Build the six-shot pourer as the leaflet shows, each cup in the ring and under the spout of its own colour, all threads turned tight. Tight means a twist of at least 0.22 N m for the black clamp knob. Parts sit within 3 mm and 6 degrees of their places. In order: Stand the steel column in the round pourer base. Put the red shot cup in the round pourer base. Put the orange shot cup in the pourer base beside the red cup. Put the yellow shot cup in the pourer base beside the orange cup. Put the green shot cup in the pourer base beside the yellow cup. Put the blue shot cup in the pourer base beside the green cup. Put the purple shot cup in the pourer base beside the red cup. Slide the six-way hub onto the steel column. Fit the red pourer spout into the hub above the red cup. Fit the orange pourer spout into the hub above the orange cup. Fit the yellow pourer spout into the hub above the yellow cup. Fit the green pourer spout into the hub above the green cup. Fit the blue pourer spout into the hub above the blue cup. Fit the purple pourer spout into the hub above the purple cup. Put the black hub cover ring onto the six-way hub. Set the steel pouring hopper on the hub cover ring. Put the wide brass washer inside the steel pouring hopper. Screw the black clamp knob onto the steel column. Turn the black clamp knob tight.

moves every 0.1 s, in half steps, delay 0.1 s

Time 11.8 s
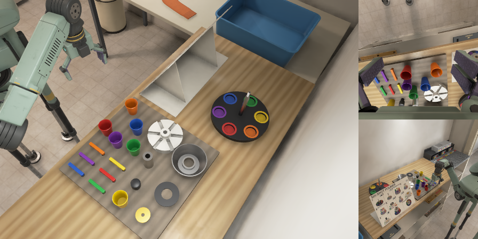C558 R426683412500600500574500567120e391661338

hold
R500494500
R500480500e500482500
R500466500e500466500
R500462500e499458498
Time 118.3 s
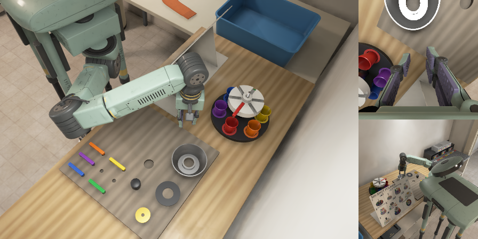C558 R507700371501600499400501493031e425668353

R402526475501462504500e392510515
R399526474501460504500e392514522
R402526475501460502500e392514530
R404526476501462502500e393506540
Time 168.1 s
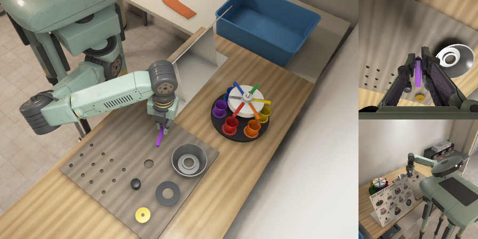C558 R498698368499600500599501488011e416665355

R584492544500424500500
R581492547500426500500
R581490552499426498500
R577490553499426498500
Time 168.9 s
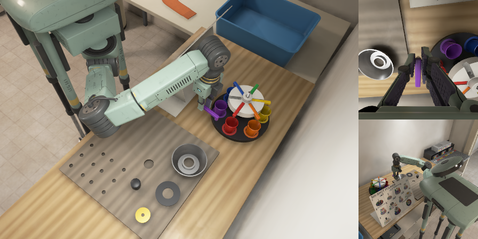C558 R531695389499600500557500582011e456665356

R568496563499430498500e583502529
R561504555499442498500e575512526
R543510539502466499500e551510519
R527514524502486499500e530508512
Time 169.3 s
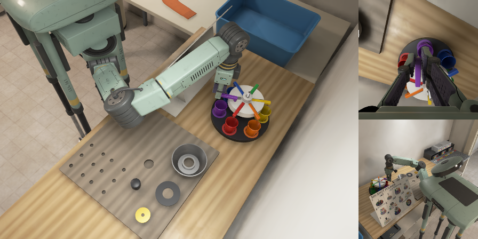C558 R545694402500600500513500599011e472666362

R512510508
R503504503
R500500500499500498500
hold
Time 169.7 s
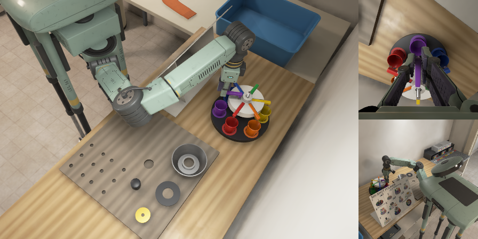C558 R547696403500600500511500599011e473667363

R500500500
hold
R501504502
R503508501
R504512500
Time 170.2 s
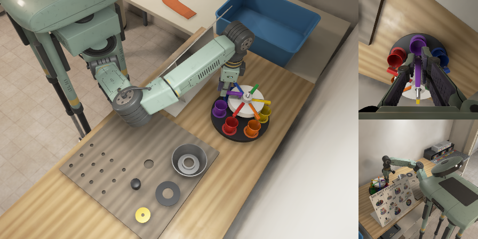C558 R547697404500600500511500599011e473667362

R503512501
R500512500500498500500
R500512500
R500512500
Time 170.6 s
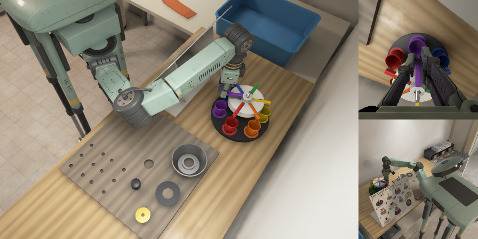C558 R548699404500600500510500599011e473668362

R500512500
R500510500
R500512500
R500512500
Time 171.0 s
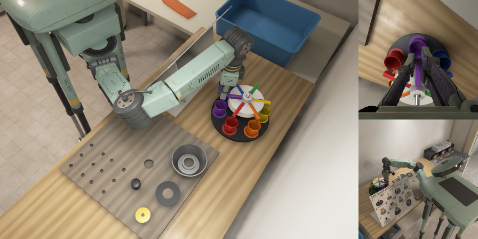C558 R548701404500600500510500599011e473670361

R500512500
R500510500
hold
hold
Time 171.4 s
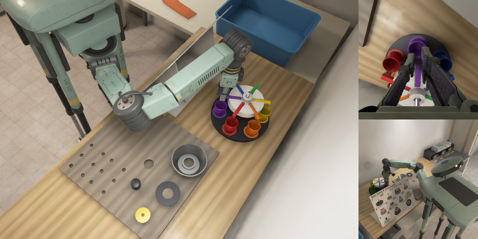C558 R548704404500600500510500599011e473671361

hold
R500500500500500500513
hold
hold
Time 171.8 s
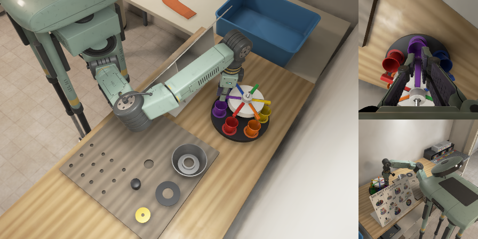C558 R548704404500600500510500599015e473671361

hold
R500496500
R500486500
R499468498500504500500
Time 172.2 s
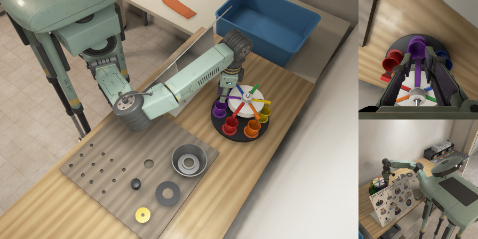C558 R548703404500600500510500599025e473670361

R495442493500516500500
R489428483500530500540
R478436461500544500540
R465460441500554500540
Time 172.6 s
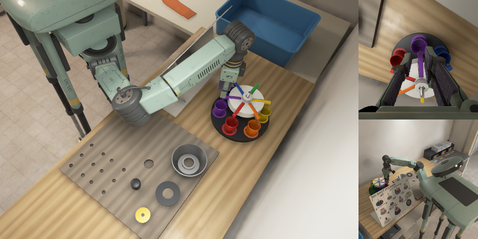C558 R546691401500600500525500597028e470663363

R455492419500562500540
R449518411501566502540
R448532409501568502540
R448536407500570500540
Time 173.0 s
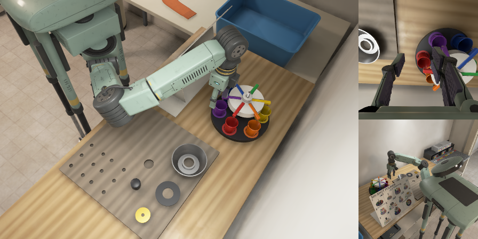C558 R537691385500600500565500576061e455663357

R449536411498568501537e420504483
R448536409498568501500e424502487
R448538409500568500500e427504490
R449538411500566500500
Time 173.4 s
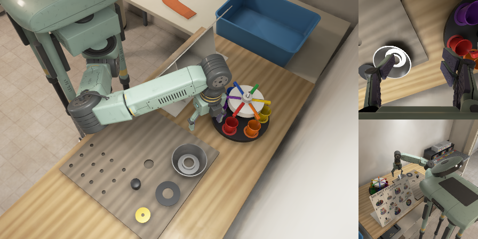C558 R526698365500600500594500535096e438664354

R449536411500566500500
R450536412500566500500
R449536411500568500500
R448538409498570501500
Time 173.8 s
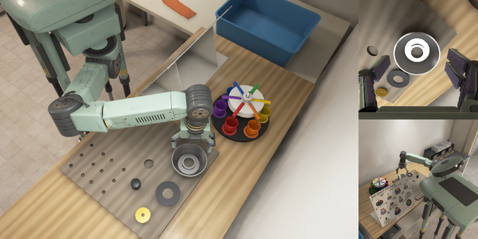C558 R515706347500600500599500487102e426666353

R448538409498568501500
R450536412500564500500
R453532420500558500500
R460528432498548501500
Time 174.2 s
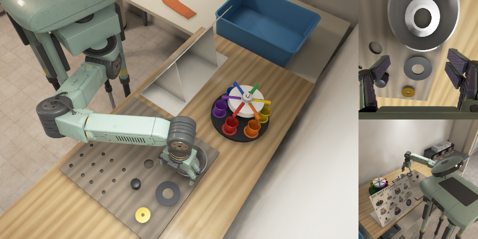C558 R504714328500600501582500443102e419669353

R472520451498530501500
R483512468498514501500
R492506486
R499502496
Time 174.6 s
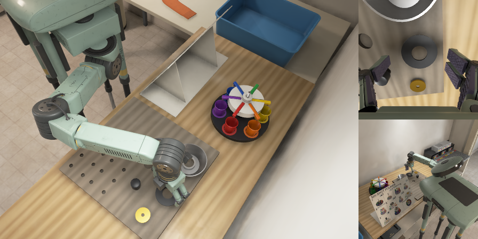C558 R499718319500600500569500428102e417670353

hold
hold
R500510500
R500522500
R500534500
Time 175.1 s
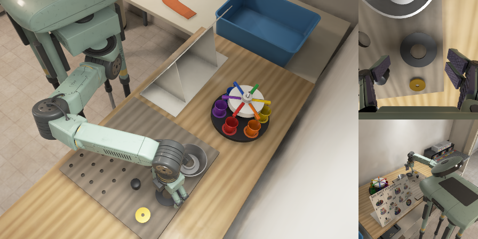C558 R499719319499600500569500428102e416671353

R503538501
R503532501
R500522500502500499465
R500512500
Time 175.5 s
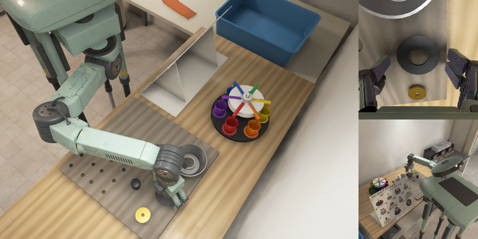C558 R499726319499600500569501428101e416674352

R500506500499500498500
R500502500
hold
hold
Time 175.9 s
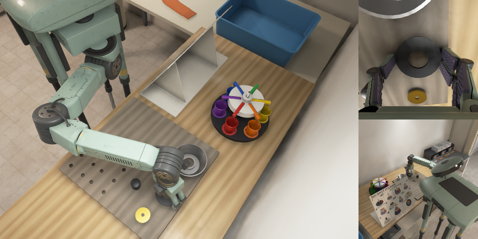C558 R499727319500600500570500428081e415674352

hold
R500488500
R501474502500502500500
R508450510500508500500
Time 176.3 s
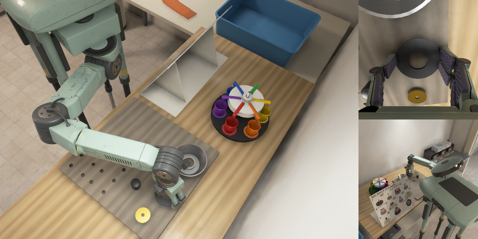C558 R499726319500600500569500428079e416673352

R517434521500516500500
R533426539501524502500
R548430554500530500500
R556442564500532500500
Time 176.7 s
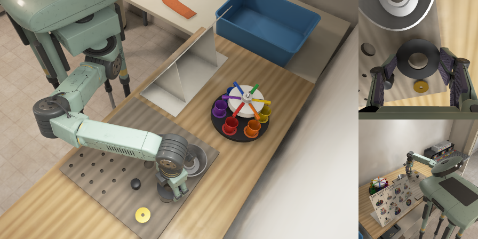C558 R504712325500600500559500419077e421665354

R561450571500532500500e549480504
R564460574500532500500e555486502
R568466578500534500500
R569470580500534500500e561484506
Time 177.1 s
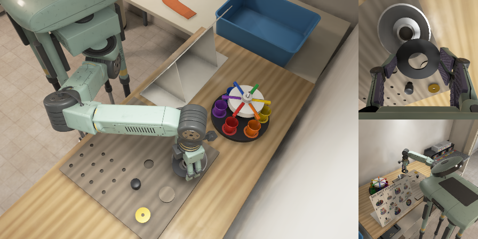C558 R517702339500600499538499408077e432660356

R568472578502532499500e562498503
R567478576502532499500e568492509
R569476580502534499500e572494512
R567476581500532500500e572498514
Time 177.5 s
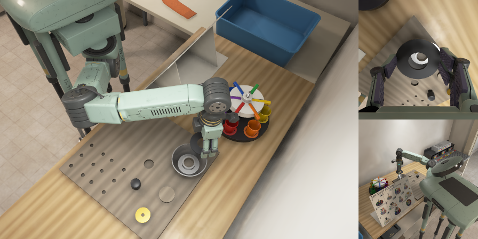C558 R533696358499600500512500401077e446658358

R568476578499532498500e573492520
R568478578499532498500e572484529
R566478579500532500500e578496529
R569478580500534500500e580500533
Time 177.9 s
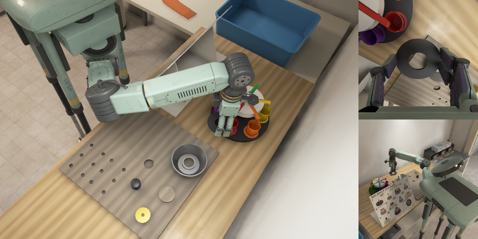C558 R547691375499600500488500401077e462656363

R571480579499534498500
R569484580499532498500
R569488582501532497500
R565496575501528497500
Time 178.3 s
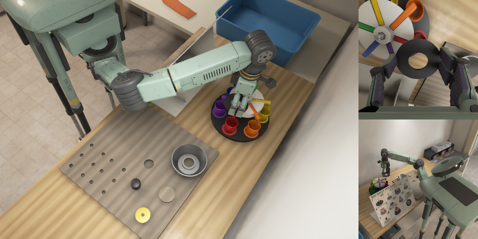C558 R560688389499600500468500405077e478654373

R553506563499520498500
R536514542
R519518520500504500500
R507514506
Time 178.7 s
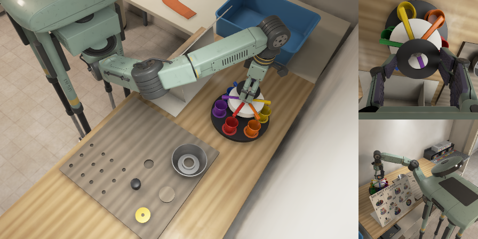C558 R570689401500600499456499410077e487655379

hold
hold
hold
R500502500503500497500
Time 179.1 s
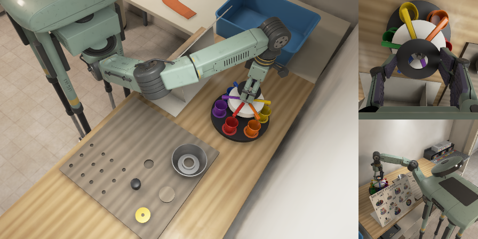C558 R570691401500600500456500410077e487655379

R501508497509500494500
R500510496513500495500
R500510494513500495500
R499510496512500493500
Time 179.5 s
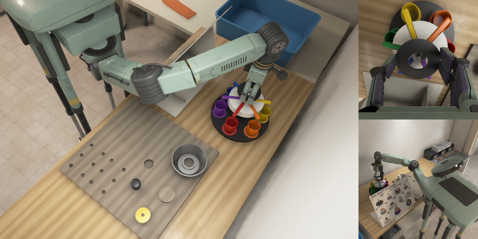C558 R570692401503600507456508411077e484657375

R499510496512500493500
R500510496515500494500
R500510496515500494500
R500512494515500494500
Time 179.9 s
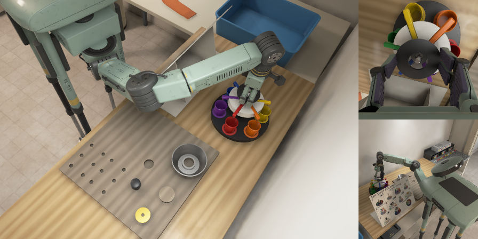C558 R570695400509598518457520412077e481661370

R500510496510500494500
R499510498
R500510500502500499500
R500510500
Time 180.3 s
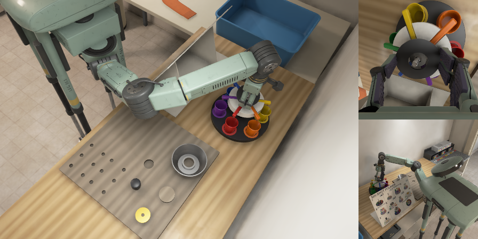C558 R570697399511597522457524413077e479664368

R501508502
R501504504
R502502506
R502500506
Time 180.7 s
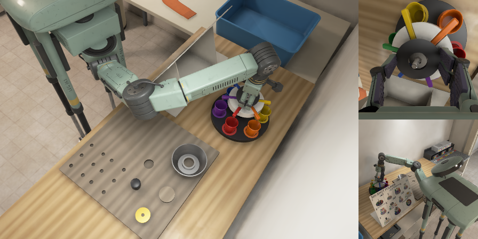C558 R570698400511597522457524413077e480664368

R501502504496500501500
R501502504491500504500
R501504504484500509500
R501504504480500510500
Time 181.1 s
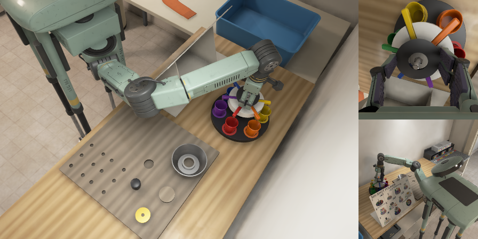C558 R571698400508598516456517412077e482662370

R501504504480500510500
R501504504481500507500
R501504502485500506500
R501506502489500504500
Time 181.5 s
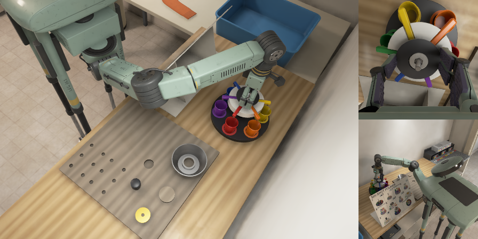C558 R571699401501600502456503410077e486659375

R500508500
R500508500
R499510498
R500510500
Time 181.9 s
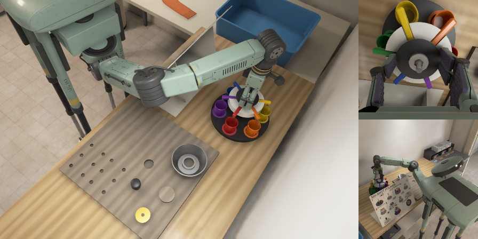C558 R571701401500600500456500410077e486659376

R500508500
hold
hold
R500500500501500502519
hold
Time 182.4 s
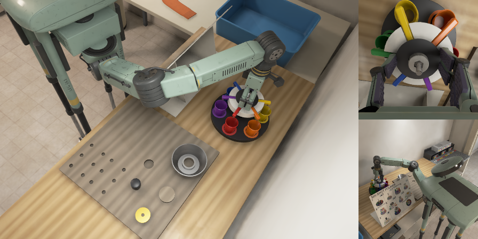C558 R571702401500600500456500410077e486660375

hold
hold
hold
hold
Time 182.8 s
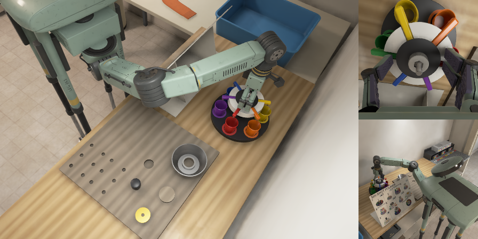C558 R571702401500600500456500410096e486660376

hold
R500488500
R500472500
R498442501501508497500
R497418499505518496460
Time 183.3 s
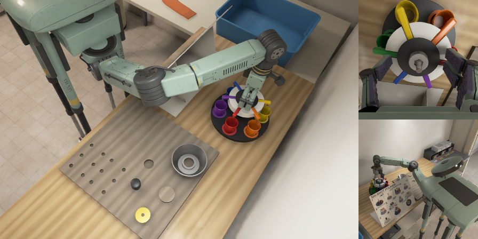C558 R571696401500600501454501411096e486657377

R494396496509526494460e498478516
R488394492509530494460e497482514
R481418484509528494460
R470444478507524495460
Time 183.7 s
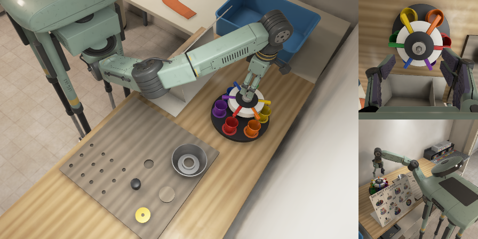C558 R569677400505600506440507421077e485652380

R454482467507524495460
R440514457507526495500e430522433
R426534445508530493500e413538416
R420540439507532491500
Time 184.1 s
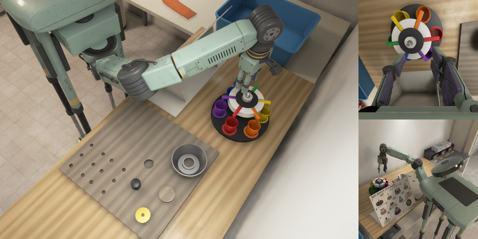C558 R559675392510599509426513434041e470655368

R413542438507534491500
R408542436507534491500
R410542437507534491500
R412542436507534491500
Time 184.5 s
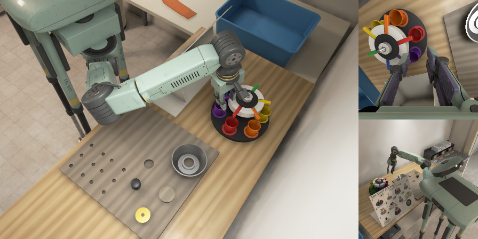C558 R541684379520597510414522454033e444661356

R411542434507536491500
R414540435506534489500e380548486
R412542436504534488500e377552495
R412540436502534488500e381552504
